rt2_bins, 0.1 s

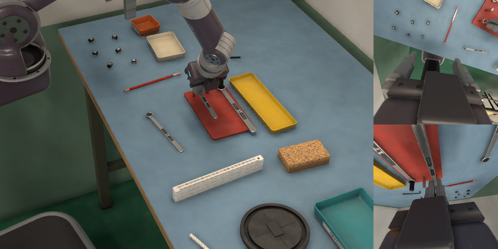R 517 -175 63, 10 48 -87, -98 20 0, 8. L 412 35 237, 0 0 -100, 0 -100 0, 94. Camera -221 -1220 1069, 42 62 -66, 83 -55 1

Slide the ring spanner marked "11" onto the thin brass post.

0 128 128 126 128 128 128 255 128 128 128 128 128 128 0
